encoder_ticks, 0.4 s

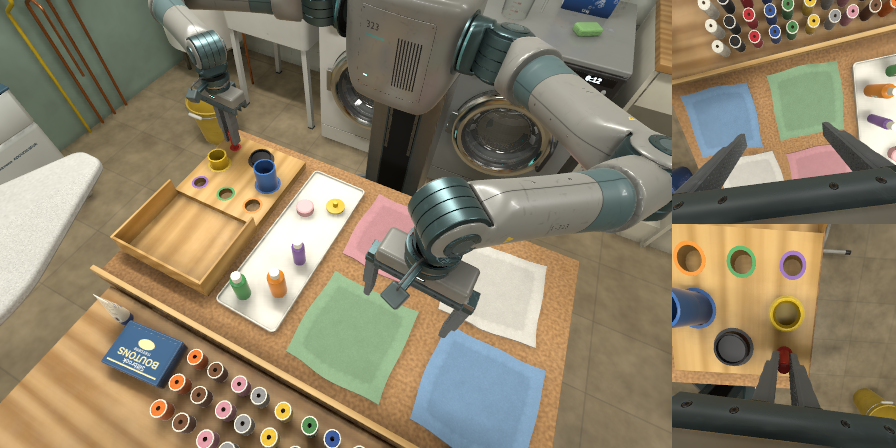R joints 86 71 -88 139 -92 90 -112, 400 -334 865, 0 0 -100, 0 -100 0, 17. L joints 102 44 -90 88 99 -99 44, 658 306 1004, 0 0 -100, 0 -100 0, 128. Torso joints 622. Base. Camera 921 319 1585, -49 -29 -82, -53 85 2
3029,2857,1045,3630,999,3068,775,17,3214,2550,1022,3044,3170,925,2549,128,622,0,0,2048

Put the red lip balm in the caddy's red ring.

3009,2857,1037,3629,973,3055,775,14,3214,2550,1022,3044,3170,925,2550,128,622,0,0,2048
